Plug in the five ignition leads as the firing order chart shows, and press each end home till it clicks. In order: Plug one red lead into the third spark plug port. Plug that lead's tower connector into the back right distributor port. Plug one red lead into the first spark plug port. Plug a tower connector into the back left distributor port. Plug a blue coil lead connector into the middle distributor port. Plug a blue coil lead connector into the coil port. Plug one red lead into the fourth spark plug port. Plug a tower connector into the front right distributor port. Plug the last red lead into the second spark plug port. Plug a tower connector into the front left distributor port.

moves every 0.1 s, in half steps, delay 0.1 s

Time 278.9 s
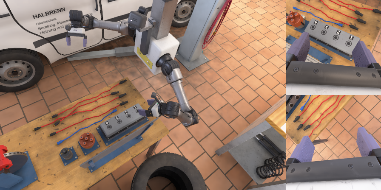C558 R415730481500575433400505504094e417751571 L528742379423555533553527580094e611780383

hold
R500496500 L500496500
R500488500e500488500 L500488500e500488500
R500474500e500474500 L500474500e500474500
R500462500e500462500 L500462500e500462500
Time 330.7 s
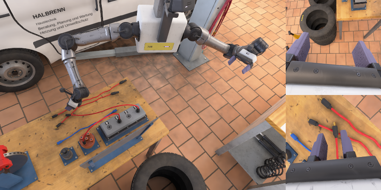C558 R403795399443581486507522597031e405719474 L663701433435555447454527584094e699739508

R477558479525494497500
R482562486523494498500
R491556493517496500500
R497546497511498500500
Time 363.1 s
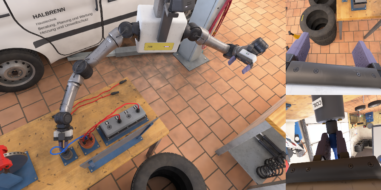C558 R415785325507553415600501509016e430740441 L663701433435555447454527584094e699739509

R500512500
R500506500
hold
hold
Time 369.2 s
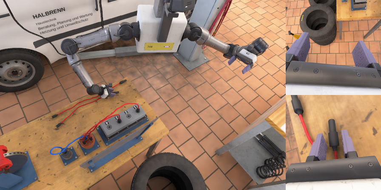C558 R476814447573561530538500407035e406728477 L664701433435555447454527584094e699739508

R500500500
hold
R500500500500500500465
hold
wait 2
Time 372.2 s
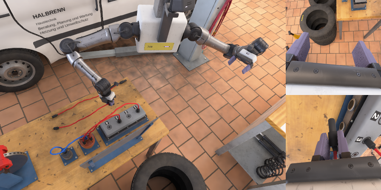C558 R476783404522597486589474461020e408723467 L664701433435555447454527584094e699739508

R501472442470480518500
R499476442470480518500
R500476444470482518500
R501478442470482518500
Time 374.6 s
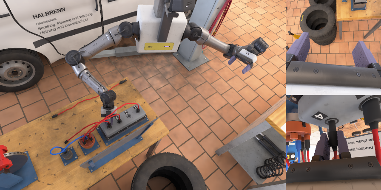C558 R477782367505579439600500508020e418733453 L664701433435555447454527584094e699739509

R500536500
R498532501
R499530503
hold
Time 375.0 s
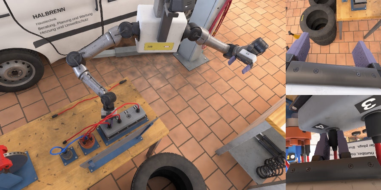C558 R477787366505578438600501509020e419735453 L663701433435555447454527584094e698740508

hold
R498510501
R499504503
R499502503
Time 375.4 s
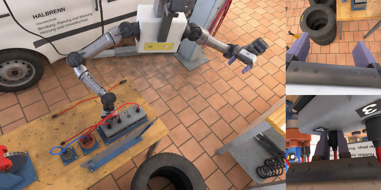C558 R477787366505578438600501509020e419735453 L663701433435555447454527584094e698740508

hold
hold
R498502501503500501512
hold
hold
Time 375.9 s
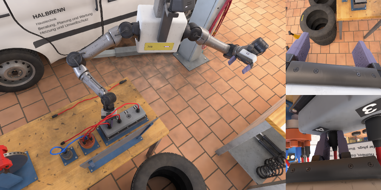C558 R477787366505578438600501509020e419735453 L664701433435555447454527584094e699739508

hold
R502500499500500500500
hold
R500496511
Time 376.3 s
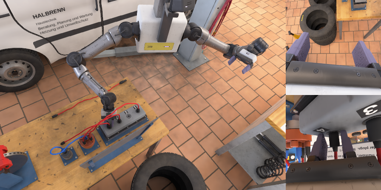C558 R477788367504579438600501508032e419735453 L664701433435555447454527584094e699739509

R497490527
R484486541499498503500
R464484546498492507500
R437486537499486513500
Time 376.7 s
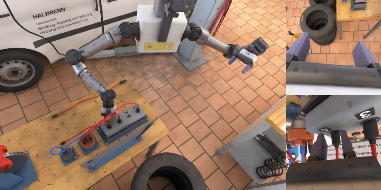C558 R475786373504578438600502510032e416733456 L664701433435555447454527584094e699739508

R414490516499480520500
R399496494498478522500
R397498482498476522500
R398504480498476522500
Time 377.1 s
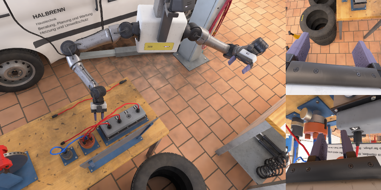C558 R457784375502578437596516523032e409725465 L664701433435555447454527584094e699739508

R398508480498476522500
R398516480498476522500
R399520477498476522500
R401524478496478523500
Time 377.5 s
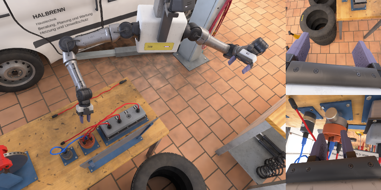C558 R435786370501577437586531540032e407721470 L663701433435555447454527584094e699739508

R401526478496478523500
R402530480498476522500
R402530480498476522500
R409530482498478522500e509510479
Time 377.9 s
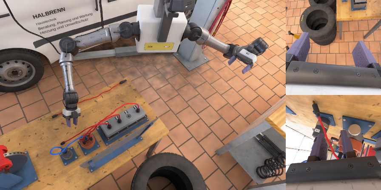C558 R415792366500576435573545552032e407721470 L664701433435555447454527584094e699739509

R421528484497480520500
R438522485498484516500
R455518490498488511500
R472512494498492507500
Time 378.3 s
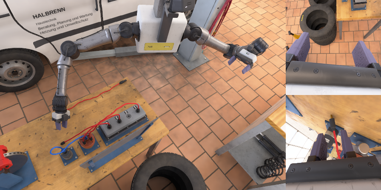C558 R399797362499575433559554560032e409725465 L663701433435555447454527584094e699739508

R486506497
R496502500501500502500
hold
hold
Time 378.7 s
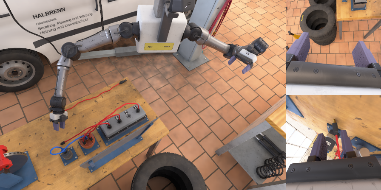C558 R397798362499574433556556561032e410727464 L664701433435555447454527584094e699739508

hold
R503510490
R504522477
R507536463
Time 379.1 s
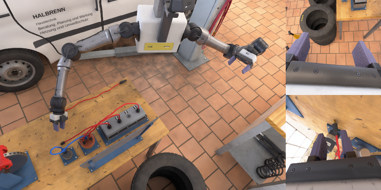C558 R397800360499575433556556561032e411727463 L663701433435555447454527584094e699739508

R507542457
R511544451499500503500
R515540449
R517532455
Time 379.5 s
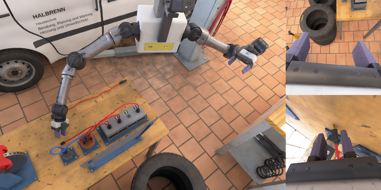C558 R399808351498574433556556561032e418736454 L663701433435555447454527584094e699739508

R516524464
R510514475
R507508484500502500500
hold
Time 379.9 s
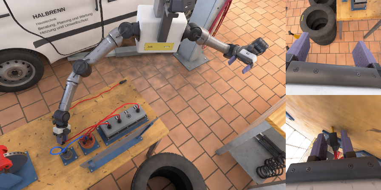C558 R402813344498574433556556561032e428743445 L664701433435555447454527584094e699739508

hold
hold
R500500500500500500468
hold
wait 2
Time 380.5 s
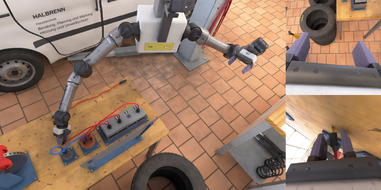C558 R402813344498574433556556560032e429744444 L664701433435555447454527584094e699739508

hold
hold
hold
hold
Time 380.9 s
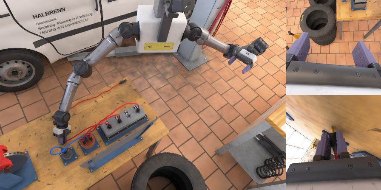C558 R402813344498574433556556560016e429744444 L664701433435555447454527584094e699739508

R499490503
R496472506
R498456511502500495500
R510448513504498483500
R525444514505496474500e468462523
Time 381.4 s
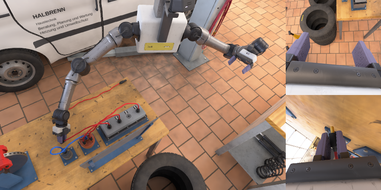C558 R402808345498575433557555561016e425740447 L664701433435555447454527584094e699739508

R541440512507494467500
R549440511508494465500
R554440511507496463500
R556440511505496464500
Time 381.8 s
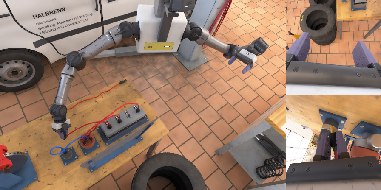C558 R409796348516576437565539565016e419733452 L664701433435555447454527584094e698740509

R559442509505494464500
R562444506508494465500
R563446503508496465500
R561454498506496466500
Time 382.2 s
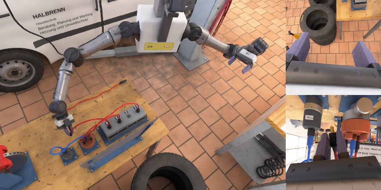C558 R421784350537572442571519568016e416729455 L663701433435555447454527584094e698739508

R555468492506496470500
R548484486505496479500
R537498479
R523506482e512502480
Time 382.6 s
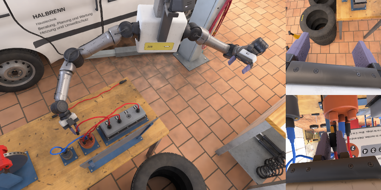C558 R432777349553566446571501570016e417729453 L664701433435555447454527584094e698739509

R510504492500500500500
hold
hold
hold
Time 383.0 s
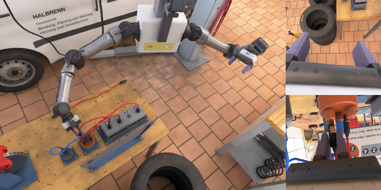C558 R436777346553565446571500571016e418730451 L663701433435555447454527584094e699739508

R500508500
R500514500502500499500
R502514499
R502512499
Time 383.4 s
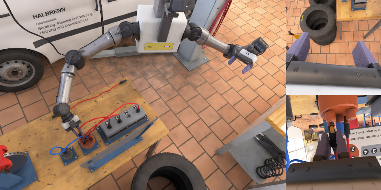C558 R435779346554565446571500571016e419730450 L664701433435555447454527584094e699739508

R499512498500502500500
R498516501
R498522501
R500528500
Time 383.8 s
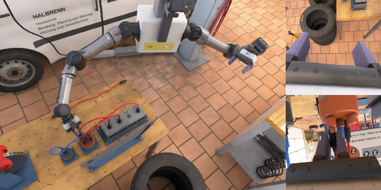C558 R436782346553565446571499570016e419732450 L664701433435555447454527584094e699739508

R500528500
R500526500
hold
hold
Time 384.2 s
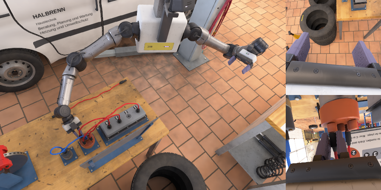C558 R435784346554564446571499570016e420734450 L663701433435555447454527584094e698740508

R501510502
R501506502
R500504500
hold
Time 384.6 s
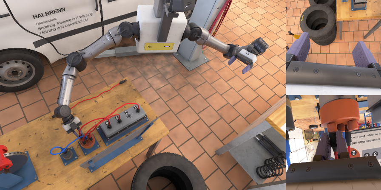C558 R435784346554565446571499570016e420733450 L663701433435555447454527584094e699740508

hold
hold
R500504500501500502510
R500504500501500502507
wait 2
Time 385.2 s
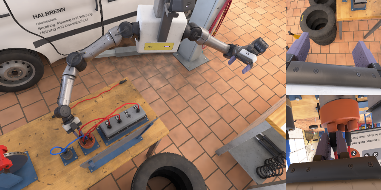C558 R435784346553565446571499570020e420733450 L663701433435555447454527584094e699739508

R493496509
R479490523
R472486539504502500500
R478488554513508499500
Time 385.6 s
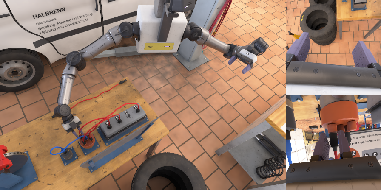C558 R434784348553565446571500570023e419733452 L664701433435555447454527584094e699739508

R491492566523514498500
R505494573529518497500
R516496575533520496500
R525498574535520495500
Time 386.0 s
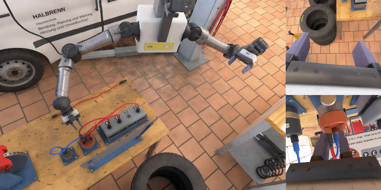C558 R431782361549572451577490563023e411726462 L664701433435555447454527584094e699739508

R528500573535520495500
R530502572535520497500
R531502574535520497500
R533502573533520498500
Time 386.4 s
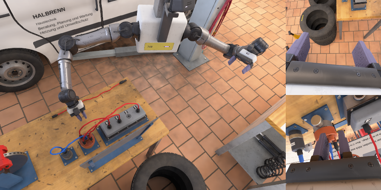C558 R437782377545582463585474546023e406718471 L664701433435555447454527584094e699739508

R535502572535520497500
R536502572535520495500
R536500570535522495500
R535502572535522497500
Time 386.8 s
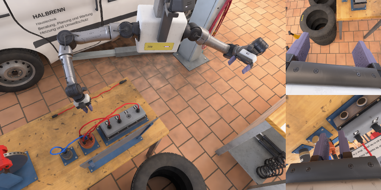C558 R444782392542588478590464525023e404714476 L664701433435555447454527584094e699739509

R535502572535520497500
R535500572533520498500
R535500572533520498500
R535500572535520495500
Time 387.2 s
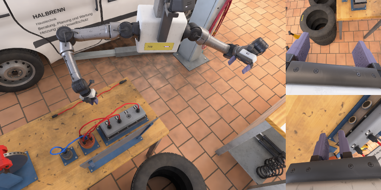C558 R451782407541591493591459501023e403711481 L664701433435555447454527584094e699739508

R536502572535520495500
R536502572535520495500
R536502572535520497500
R535502572535522497500
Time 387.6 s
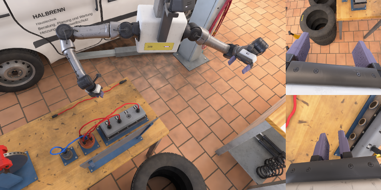C558 R458782422543590509588460477023e402709484 L664701433435555447454527584094e699739509

R536504572533522498500
R536508570533520496500
R536510570535520495500
R536512570535520497500
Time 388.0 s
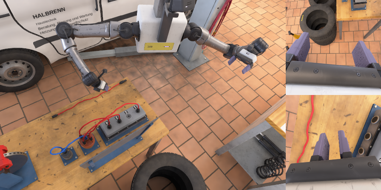C558 R466783437547585524582467454023e402707486 L664701433435555447454527584094e699739508

R535516568535520497500
R535520568533520496500
R534524566533522496500
R534528564533522498500
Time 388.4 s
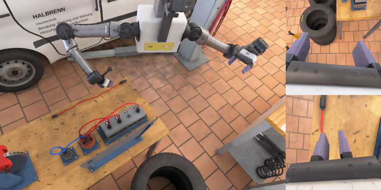C558 R473787452554576536574478436023e402708486 L664701433435555447454527584094e699739509

R531528559533520498500
R528528549529516497500
R520524540523514498500
R513518529514510499500
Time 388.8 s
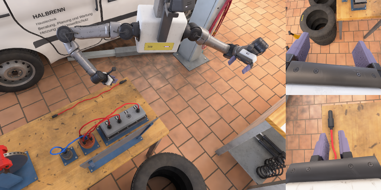C558 R479793464561566545563494423023e402712485 L664701433435555447454527584094e699739508

R509510518510506498500
R505504507
hold
hold
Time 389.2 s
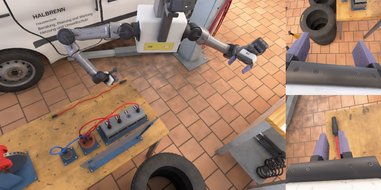C558 R482795468564561546559500419023e402714484 L664701433435555447454527584094e699739509

R512514508500500500512
R526532518
R538554526
R541566529
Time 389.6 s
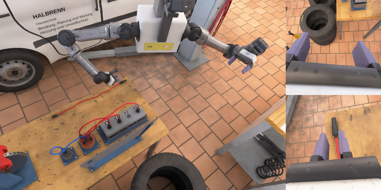C558 R484798470564561546559500419023e403717483 L663701433435555447454527584094e699739509

R533566524
R518556514
R507540506
R503524503
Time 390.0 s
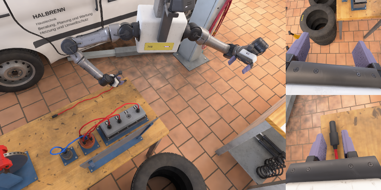C558 R491811475564561547559500419035e406728478 L664701433435555447454527584094e699739508

hold
hold
R500500500
hold
R500500500500500500465
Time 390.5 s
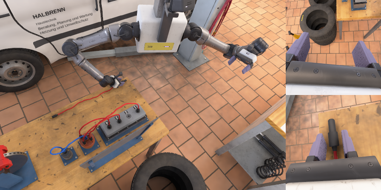C558 R491814475564561546559500419035e407730478 L663701433435555447454527584094e699739508

hold
hold
hold
hold
hold
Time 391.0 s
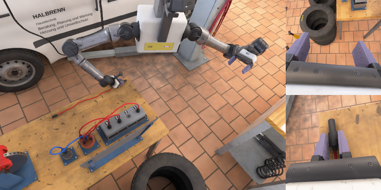C558 R491814475564561546559500419020e407730478 L664701433435555447454527584094e699739508

R500498500
R499480498498498501500
R499462496496498501500
R497454486489492504500
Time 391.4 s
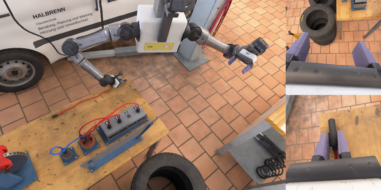C558 R491812475563562546559499420020e406729478 L664701433435555447454527584094e699739508

R494458474481486505500
R496460461472482506500
R493462453469480508500
R493464449467478509500
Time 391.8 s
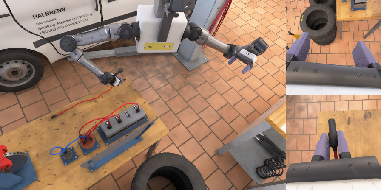C558 R490803469556571542567490427020e405723479 L664701433435555447454527584094e699739509

R492466445467478509500
R493468443467478509500
R492468441467480509500
R495470442469480508500
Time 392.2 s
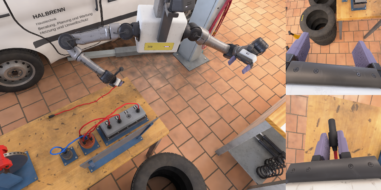C558 R488796458545583532579479442020e404720478 L664701433435555447454527584094e699739508

R495470442469478508500
R498472439467478509500
R501474437467478509500
R504474438467478509500
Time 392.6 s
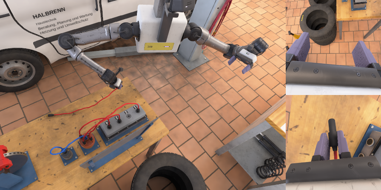C558 R488790445536592517588472461020e405719476 L664701433435555447454527584094e699739508

R508474437467478509500
R510476438467480509500
R512478437467480509500
R517478438467478509500e513510467
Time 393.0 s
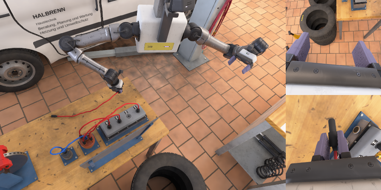C558 R489785432529596500594471482020e406721472 L664701433435555447454527584094e699739509

R518478437467478509500
R520480436468480510500
R523484437467480509500
R526484439467478509500
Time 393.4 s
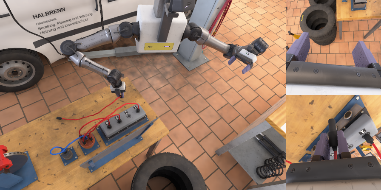C558 R493780419524595482597476503020e409724465 L663701433435555447454527584094e699739508

R526484439467478509500
R527484438467478509500
R530486439467478509500
R530488439467480509500
